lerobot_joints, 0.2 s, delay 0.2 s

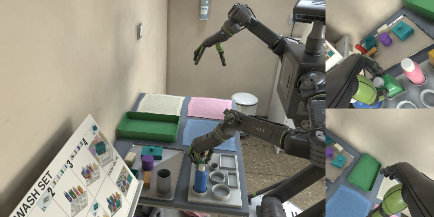R joints 121 15 -83 101 -94 96 -94, 426 27 393, 0 0 -100, 100 0 0, 96, tips 15 -12 123, 21 106 124, 4 106 125, -13 107 122, -28 104 102. L joints 60 83 -73 125 49 -57 57, 427 337 110, 1 -2 -100, -100 -4 -1, 23, tips 15 -26 125, 24 -64 126, 7 -65 125, -10 -43 56, -22 -41 51. Torso joints 419. Base. Camera 422 1255 818, 15 -87 -47, -99 -17 1
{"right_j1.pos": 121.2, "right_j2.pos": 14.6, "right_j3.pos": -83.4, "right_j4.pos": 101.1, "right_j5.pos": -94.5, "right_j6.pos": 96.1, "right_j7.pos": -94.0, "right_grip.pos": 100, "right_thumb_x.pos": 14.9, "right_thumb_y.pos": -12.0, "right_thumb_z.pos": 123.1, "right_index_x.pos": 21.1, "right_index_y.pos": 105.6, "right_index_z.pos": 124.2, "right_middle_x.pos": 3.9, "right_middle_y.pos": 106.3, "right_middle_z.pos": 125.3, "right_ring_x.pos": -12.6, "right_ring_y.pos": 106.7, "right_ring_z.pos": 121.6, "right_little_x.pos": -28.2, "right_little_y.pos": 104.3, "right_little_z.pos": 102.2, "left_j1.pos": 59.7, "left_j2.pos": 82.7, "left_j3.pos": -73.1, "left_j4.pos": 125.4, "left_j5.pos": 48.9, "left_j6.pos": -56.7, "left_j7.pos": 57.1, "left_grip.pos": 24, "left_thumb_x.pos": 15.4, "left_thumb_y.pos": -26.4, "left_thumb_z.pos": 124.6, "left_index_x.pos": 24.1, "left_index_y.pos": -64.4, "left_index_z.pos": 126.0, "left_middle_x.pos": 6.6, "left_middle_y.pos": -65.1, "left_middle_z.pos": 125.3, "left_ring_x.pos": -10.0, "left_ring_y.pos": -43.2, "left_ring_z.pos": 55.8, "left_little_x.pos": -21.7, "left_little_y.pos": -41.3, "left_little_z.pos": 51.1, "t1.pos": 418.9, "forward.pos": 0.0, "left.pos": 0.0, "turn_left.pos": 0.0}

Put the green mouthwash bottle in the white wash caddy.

{"right_j1.pos": 121.2, "right_j2.pos": 14.6, "right_j3.pos": -83.4, "right_j4.pos": 101.2, "right_j5.pos": -94.5, "right_j6.pos": 96.1, "right_j7.pos": -94.0, "right_grip.pos": 100, "right_thumb_x.pos": 14.9, "right_thumb_y.pos": -12.0, "right_thumb_z.pos": 123.1, "right_index_x.pos": 21.1, "right_index_y.pos": 105.6, "right_index_z.pos": 124.3, "right_middle_x.pos": 3.9, "right_middle_y.pos": 106.3, "right_middle_z.pos": 125.3, "right_ring_x.pos": -12.6, "right_ring_y.pos": 106.7, "right_ring_z.pos": 121.6, "right_little_x.pos": -28.2, "right_little_y.pos": 104.3, "right_little_z.pos": 102.2, "left_j1.pos": 59.6, "left_j2.pos": 82.6, "left_j3.pos": -73.2, "left_j4.pos": 125.5, "left_j5.pos": 48.6, "left_j6.pos": -56.8, "left_j7.pos": 57.5, "left_grip.pos": 44, "left_thumb_x.pos": 15.2, "left_thumb_y.pos": -15.3, "left_thumb_z.pos": 124.8, "left_index_x.pos": 24.1, "left_index_y.pos": -78.1, "left_index_z.pos": 126.1, "left_middle_x.pos": 6.7, "left_middle_y.pos": -76.7, "left_middle_z.pos": 125.5, "left_ring_x.pos": -10.0, "left_ring_y.pos": -42.2, "left_ring_z.pos": 57.8, "left_little_x.pos": -21.7, "left_little_y.pos": -40.3, "left_little_z.pos": 53.1, "t1.pos": 418.9, "forward.pos": 0.0, "left.pos": -0.2, "turn_left.pos": 0.0}
